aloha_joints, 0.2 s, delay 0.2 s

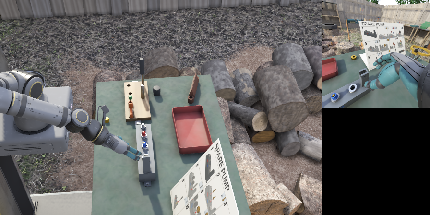R joints 120 50 81 140 45 -20 -46, 413 -188 175, 48 37 -80, 60 -80 -1, 49, tips 13 8 105, 21 70 105, 5 70 106. Torso joints 579. Base. Camera 453 -1074 1194, 5 73 -68, 100 -8 -1
[2.095, 0.878, 1.417, 2.451, 0.787, -0.347, -0.798, 0.61, 0.013, 0.008, 0.105, 0.021, 0.070, 0.105, 0.005, 0.070, 0.106, 0.579, 0.000, 0.000, 0.000]

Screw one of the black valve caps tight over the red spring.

[2.266, 1.141, 1.320, 2.374, 0.597, -0.480, -0.722, 0.61, 0.013, 0.008, 0.105, 0.021, 0.070, 0.105, 0.005, 0.070, 0.106, 0.580, 0.000, 0.000, 0.000]
